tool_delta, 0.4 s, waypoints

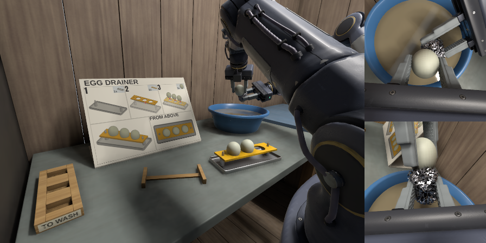R 296 120 853, -96 26 -11, -22 -44 87, 31. L 270 87 828, 26 83 49, 90 -2 -44, 42. Base. Camera 300, 0 28 96, 100 -1 0

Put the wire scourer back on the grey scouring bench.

R504499499500500500499 L500501501500500411496 B500500500
